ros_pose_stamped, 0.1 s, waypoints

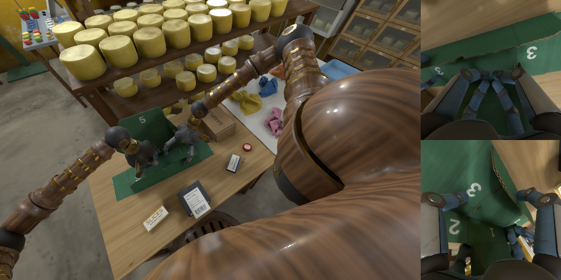R 545 -119 60, 1 51 -86, 2 86 51, 137, tips 0 -78 179, 84 2 179, 0 79 180, -81 0 180. L 553 34 75, 7 -15 -99, -44 88 -16, 17, tips 0 18 179, 18 0 179, 0 -18 179, -18 0 179. Base. Camera 95 -39 815, 46 -29 -84, -53 -85 0
right_pose: {position: {x: 0.5449, y: -0.1193, z: 0.0598}, orientation: {x: 0.011, y: 0.964, z: 0.265, w: 0.002}}
right_gripper: {position: 0.1368}
right_thumb: {thumb_x: 0.0000, thumb_y: -0.0777, thumb_z: 0.1789}
right_index: {index_x: 0.0836, index_y: 0.0022, index_z: 0.1794}
right_middle: {middle_x: -0.0001, middle_y: 0.0787, middle_z: 0.1798}
right_ring: {ring_x: -0.0813, ring_y: 0.0001, ring_z: 0.1798}
left_pose: {position: {x: 0.5531, y: 0.0344, z: 0.0748}, orientation: {x: -0.230, y: 0.970, z: -0.081, w: 0.016}}
left_gripper: {position: 0.0166}
left_thumb: {thumb_x: 0.0000, thumb_y: 0.0180, thumb_z: 0.1785}
left_index: {index_x: 0.0179, index_y: 0.0003, index_z: 0.1790}
left_middle: {middle_x: 0.0003, middle_y: -0.0181, middle_z: 0.1788}
left_ring: {ring_x: -0.0176, ring_y: 0.0004, ring_z: 0.1786}
base: {forward: 0.0000, left: 0.0000, turn_left: 0.000}

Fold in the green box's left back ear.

right_pose: {position: {x: 0.5436, y: -0.1153, z: 0.0521}, orientation: {x: 0.008, y: 0.960, z: 0.280, w: 0.001}}
right_gripper: {position: 0.1507}
right_thumb: {thumb_x: 0.0000, thumb_y: -0.0867, thumb_z: 0.1789}
right_index: {index_x: 0.0858, index_y: -0.0001, index_z: 0.1793}
right_middle: {middle_x: -0.0001, middle_y: 0.0837, middle_z: 0.1788}
right_ring: {ring_x: -0.0843, ring_y: 0.0001, ring_z: 0.1788}
left_pose: {position: {x: 0.5531, y: 0.0344, z: 0.0248}, orientation: {x: -0.228, y: 0.970, z: -0.084, w: 0.021}}
left_gripper: {position: 0.0165}
left_thumb: {thumb_x: 0.0000, thumb_y: 0.0183, thumb_z: 0.1794}
left_index: {index_x: 0.0180, index_y: 0.0002, index_z: 0.1790}
left_middle: {middle_x: -0.0001, middle_y: -0.0186, middle_z: 0.1792}
left_ring: {ring_x: -0.0173, ring_y: -0.0004, ring_z: 0.1789}
base: {forward: -0.0002, left: 0.0009, turn_left: 0.000}
